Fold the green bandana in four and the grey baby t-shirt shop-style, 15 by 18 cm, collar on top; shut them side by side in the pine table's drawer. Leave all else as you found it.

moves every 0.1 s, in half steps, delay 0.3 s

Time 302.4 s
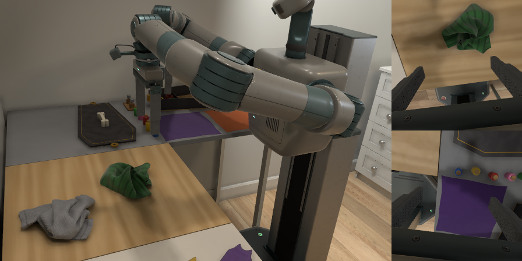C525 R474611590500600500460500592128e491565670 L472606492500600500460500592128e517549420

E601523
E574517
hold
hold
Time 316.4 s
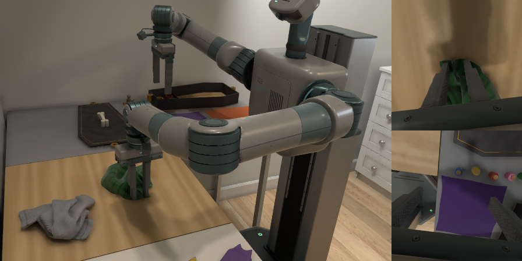C525 R474611590500600500460500592128e491565670 L467662482500600500413500451025e515580412

L503504499500500500497
hold
L503502499500500500497
hold
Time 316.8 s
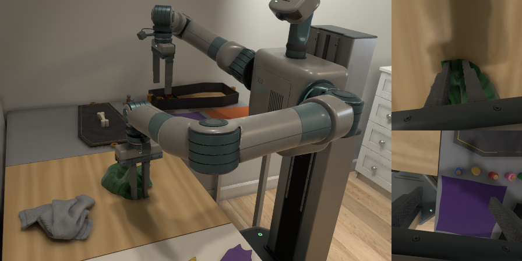C525 R474611590500600500460500592128e491565670 L467662482500600500413500451020e515580413

L503504499500500500497
hold
L503504499500500500497
hold
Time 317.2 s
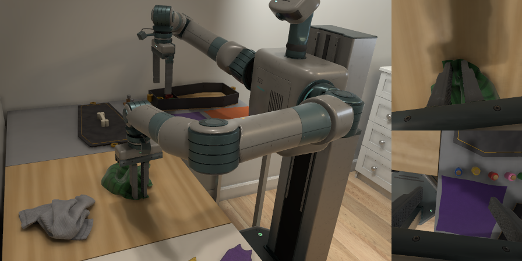C525 R474611590500600500460500592128e491565670 L467662482500600500413500451016e515580413

L503504499500500500497
hold
L504504499500500500497
hold
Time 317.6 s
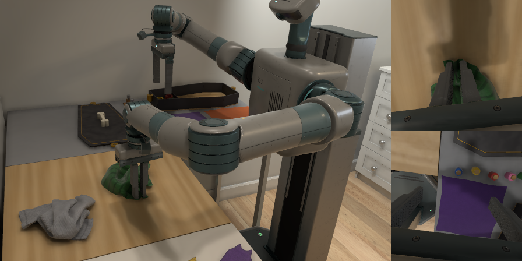C525 R474611590500600500460500592128e491565670 L467662482500600500413500451011e515580413

L504504499500500500497
hold
L503504499
hold
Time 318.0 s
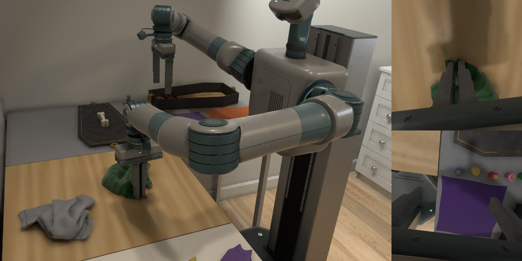C525 R474611590500600500460500592128e491565670 L467662482500600500413500451002e515580413

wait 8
L503502499
hold
L503504499
hold
hold
hold
hold
hold
R500498487500504500492 L506496496500502500497
R498500474500508500500 L510486491
R493500453500512500492 L517474480500504500500
R490502437500516500500 L520464473
R488504428500520500492 L526464467500504500500
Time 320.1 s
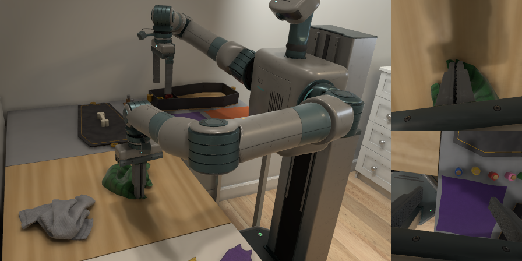C525 R474611589500600500461500592120e490564669 L467662481500600500413500452002e515580412

R485508425500522500500 L527470463500504500500
R483510425499522502492 L530476462500504500500
R483512425499522502500e452462435 L531480460500504500500
R483514425499524502492e455462434 L532482456501504498500
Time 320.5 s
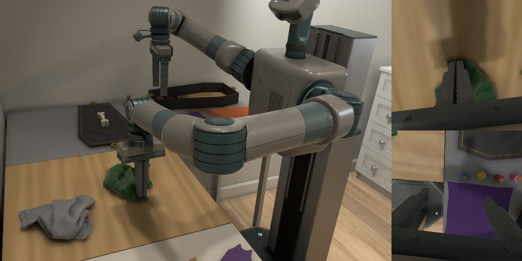C525 R472612580501600500469500595105e482558661 L470657477500600500412500453002e519577408

R483514427500528500500 L532484454499504497500
R480518428500532500492 L535486453499504497500
R479520430500536500500 L536488451500504500500
R479526432499540502492 L536490451500504500500
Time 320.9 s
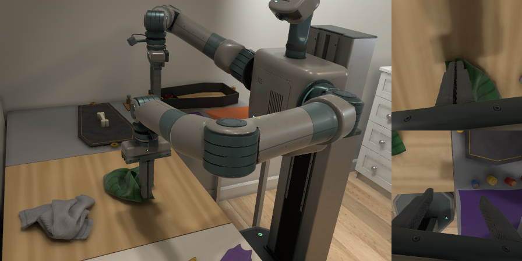C525 R469614567500600501484499599090e475552651 L475654470500600500411500455002e525575402

R479528432499540502500 L537490447500504500500
R478532433499540502492 L538492445500504500500
R477534437497540501500e469492437 L537492447500504500500
R480532447497534501492 L533496452500504500500
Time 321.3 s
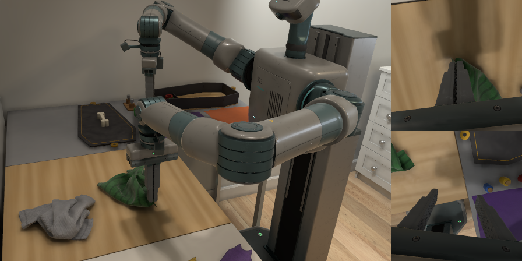C525 R465618557500600501502499600074e468549640 L480652463500600500410500457002e531575395

R484524459497528501500 L527496463
R491514476499516502492 L518498477
L510498489
R499502496500504500495
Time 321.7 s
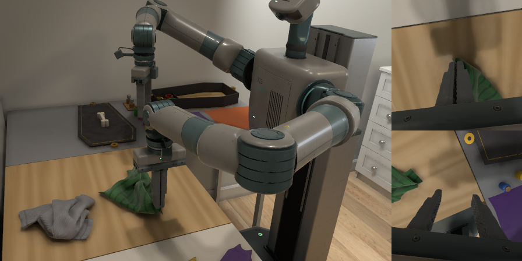C525 R461624547500600500524499597058e464548631 L486652454500600500409500459002e539575389

hold
hold
hold
hold
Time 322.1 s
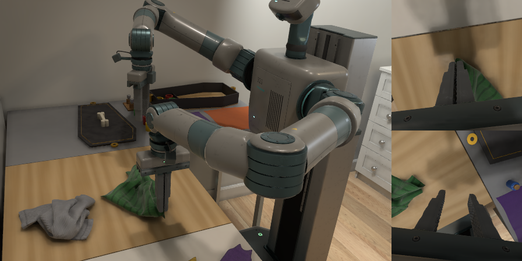C525 R461625545500600500528500596045e463548629 L487651453500600500409500459002e540575388

hold
R504496501
hold
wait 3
R501498490500492500500
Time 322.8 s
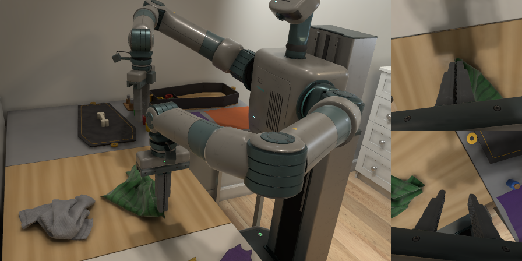C525 R461624545500600500528500596045e463548629 L487651453500600500409500459002e540575388

R501498479500484500500
R498500461500472500500
R495502446500464500500
R492506436499458502500
R491508432499456502500
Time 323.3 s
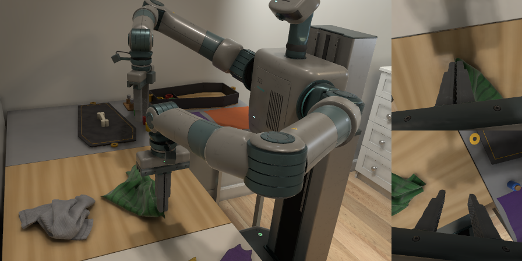C525 R461624543500600500522500598045e462548627 L487651453500600500409500459002e540575388

R492512430499456502500e474504428
R491512427498456499500e476504427
R489516427500456500500
R487518426500456500500
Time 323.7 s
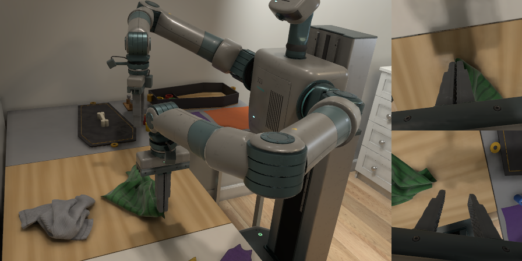C525 R459626531500600501495499600045e458548617 L487651453500600500409500459002e540575388

R488520424499454502500
R488522424497454501500
R486524422497454501500
R486526422498456499500
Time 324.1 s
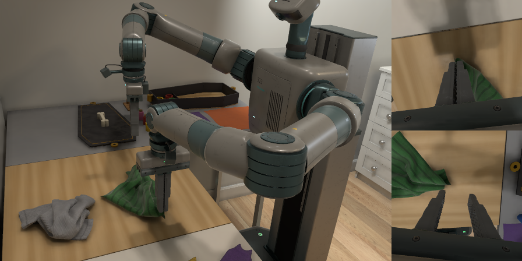C525 R457629521500600501474499597045e454550604 L487652453500600500409500459002e540575388

R485528421500456500500
R485530421499456502500e489524420
R485530419499456502500
R485532419497454501500
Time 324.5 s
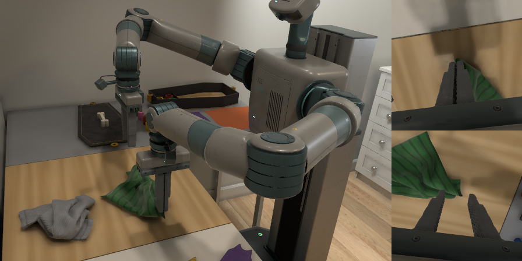C525 R454634507501600501448500586045e452554592 L487651453500600500409500459002e540575388

R483538418498454499500
R482544416497454501500
R481556413499456502500
R481562413499458502500
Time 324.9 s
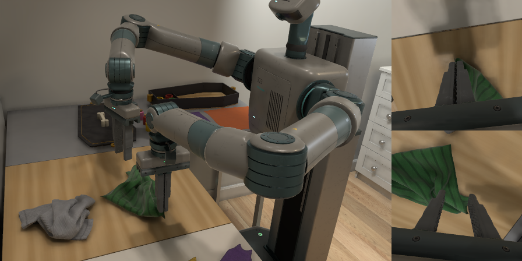C525 R451639494501600500429500570045e450558579 L487651453500600500409500459002e540575388

R483558425499462502500
R484548440499470502500
R491530463497480501500
hold
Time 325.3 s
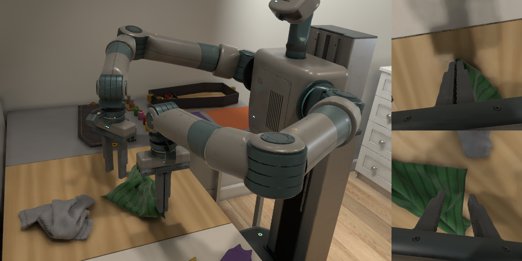C525 R448649480500600501415500552045e450566565 L487652453500600500409500459002e540575388

hold
hold
hold
hold
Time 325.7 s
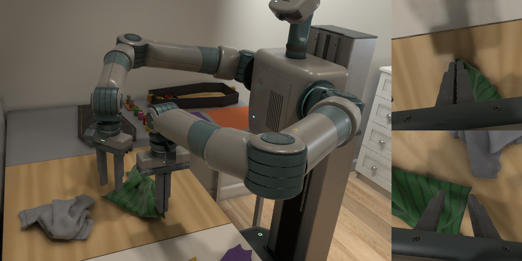C525 R447652477500600500412500547045e451569561 L487651453500600500409500459002e540575388

hold
hold
R501498503
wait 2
R504506501
R506516500502502501500
R509532499
R507542498
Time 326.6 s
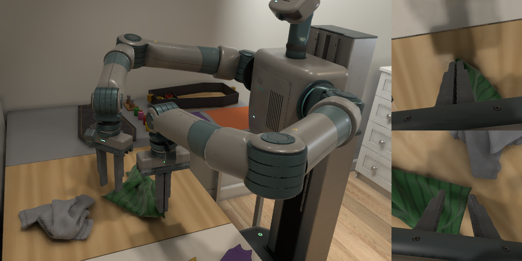C525 R447652477500600500412500547045e451569561 L487652453500600500409500459002e540575388

R504544499e500524494
R502536501e500520494 Le500494500
R501524503e500514494
hold
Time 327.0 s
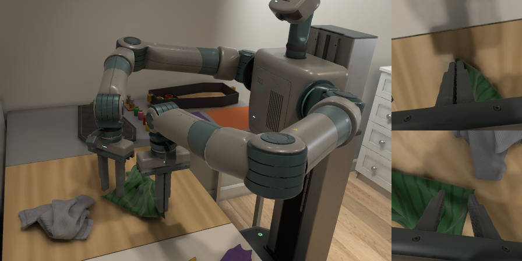C525 R448658476500600501412500547045e451573559 L487652453500600500409500459002e540575388

hold
hold
hold
hold
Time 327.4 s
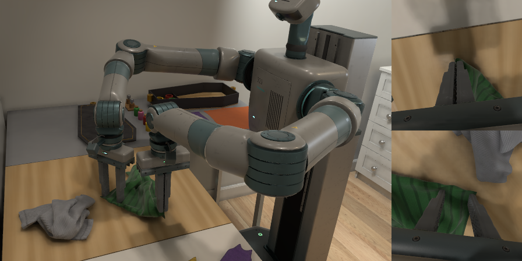C525 R448661476500600501412500547045e451574559 L487651453500600500409500459002e540574388

hold
R501500503
R501504503
R501506503
R502506501
R502506501
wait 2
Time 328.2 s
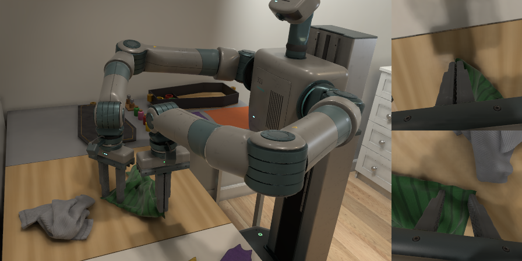C525 R448661476500600500412500547044e451574559 L487651453500600500409500459002e540574388

hold
hold
hold
R501504503500500500497
hold
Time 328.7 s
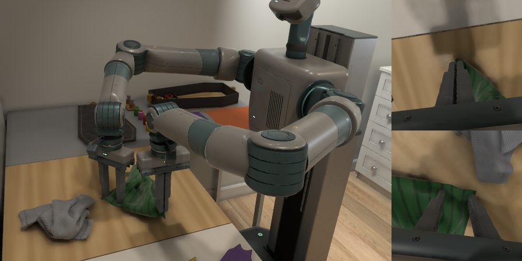C525 R448662476500600500412499547044e451574559 L487652453500600500409500459002e540574388

R501504503500500500497
R501504503500500500497
hold
R501504503500500500497
hold
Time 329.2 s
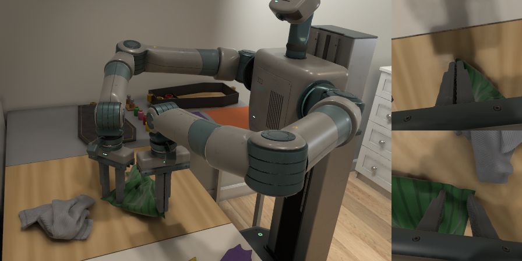C525 R448662476500600500412499547039e451574559 L487652453500600500409500459002e540574388

R501504503500500500497
hold
R501504503500500500497
hold
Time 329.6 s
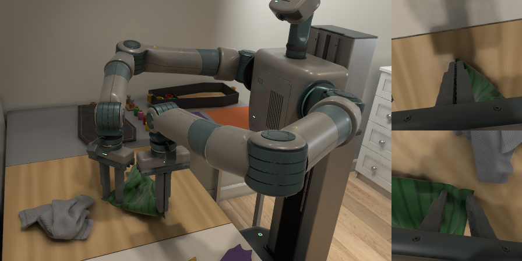C525 R448662476500600500412499547034e451574559 L487651453500600500409500459002e540574388

R501504503500500500497
hold
R502506501500500500497
hold
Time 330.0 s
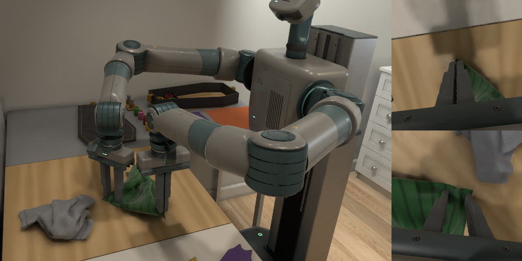C525 R448662476500600500412499547029e451574559 L487651453500600500409500459002e540574388

R502504501500500500497
R501504503
R501504503500500500497
hold
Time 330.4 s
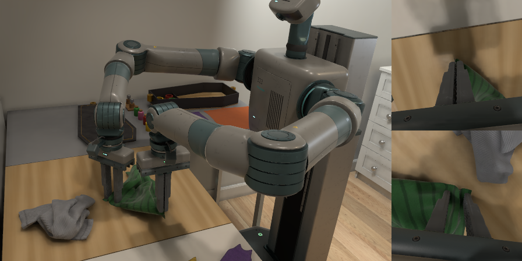C525 R448662476499600500412499547024e451574559 L487651453500600500409500459002e540574388

R501504503500500500497
hold
R501504503500500500497
hold
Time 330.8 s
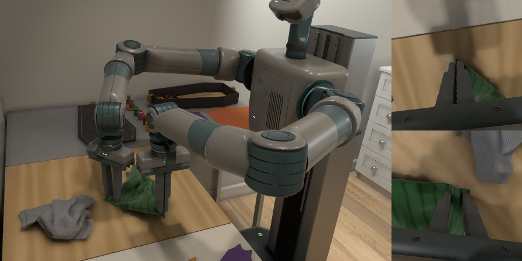C525 R448662476499600500412499547019e451574559 L487651453500600500409500459002e540574388

R501504503500500500497
hold
R501504503500500500497
hold
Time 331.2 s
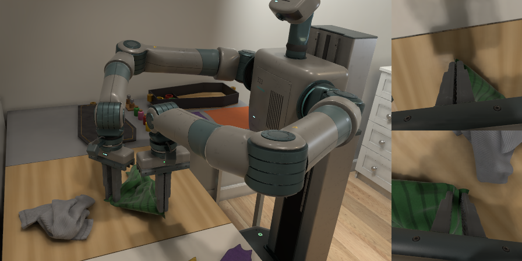C525 R448662476499600500412499547014e451574559 L487651453500600500409500459002e540574388

R501506503500500500497
R501504503
R501504503501500498497
hold
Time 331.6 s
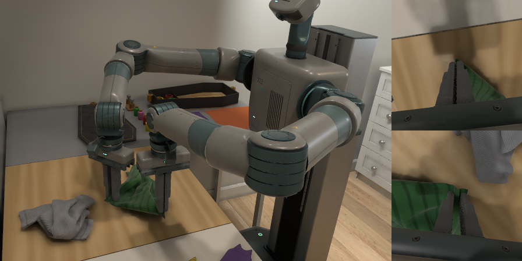C525 R448662476499600500412499547009e451574559 L487651453500600500409500459002e540574388

hold
R501506503500500500500
R501504503500500500497
hold
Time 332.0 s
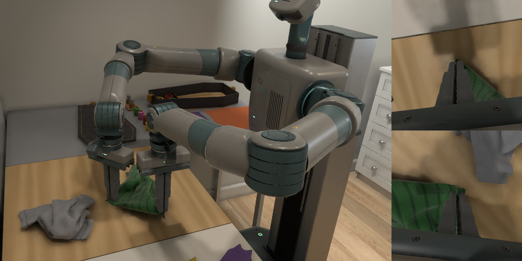C525 R448662476500600500412500547004e451575559 L487651453500600500409500459002e540574388

hold
R501506503
hold
R501504503500500500507
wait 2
R501506503
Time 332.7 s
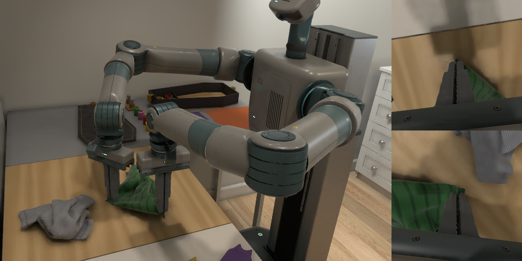C525 R448662476500600500412500547003e451575559 L487651453500600500409500459002e540574388

hold
R501504503
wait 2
R501496503500500500490 L502498501500508500500
R501488503498502499500 L502496501500516500500
R503474503 L501490503501528503500
R503458505496504499500 L501486503501536503500
R504444508 L501478504503542503500
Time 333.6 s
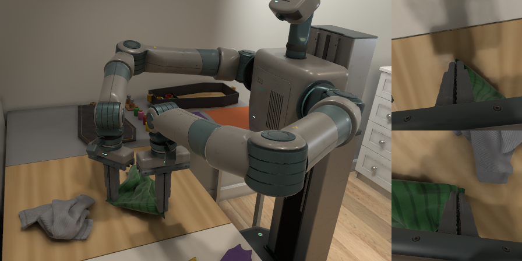C525 R448661476500600500412500548003e451574559 L487651453500600500407500464002e541574388

R505438510496504499500 L501474504503544503500
R504434512 L500468506503544503500
R504430512497504497500 L502464507503544503500
R506426515497506497500 L502456507503544503500
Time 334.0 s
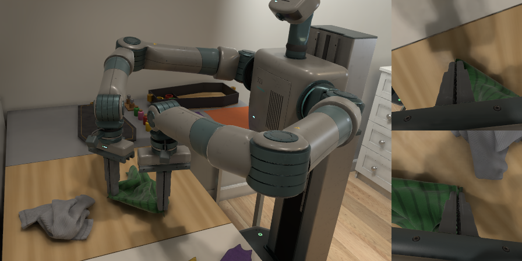C525 R448654477500600498413501549003e450571562 L487649453499600502402499482002e542573387

R506422519495510496500 L501446509503544503500
R507414523495512496500 L501432511503544503500
R507410530495514496500e504452539 L499418515503544505500
R509406535495516496500 L496406518504544506500
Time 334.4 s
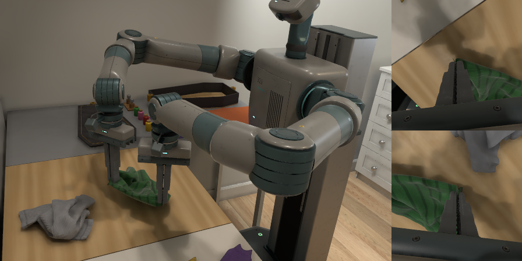C525 R449641479502600496415504552003e450565566 L487642454498600504400497510002e543571387

R510406539495516496500 L495400520504544506500e501450511
R511406544495516496500 L497398522505544504500e497450514
R512408546495514496500 L497398527503544505500e495454515
R512410551497516497500 L497404528503542505500e490462518
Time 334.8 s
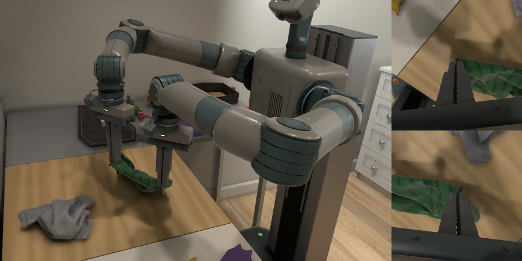C525 R450629484503600493419507558003e451557573 L486629456496600507405494530002e544565387

R513412555497518495500 L495408532503540505500e485466520
R514414560497520495500 L496414537503538505500e482466523
R516416565497520495500 L496416543503534505500e478464526
R517420569497520495500 L497420547503532505500
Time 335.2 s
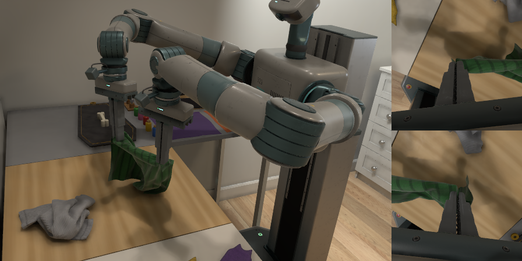C525 R452613492504599490425510566003e453550583 L485612461495599510416491554002e543558390

R520424572497520495500 L497424554503530505500
R521428577497520495500 L496428556503530505500
R522432579497520495500 L497434560503532505500
R522438585499520496500e524478580 L497438564503532505500
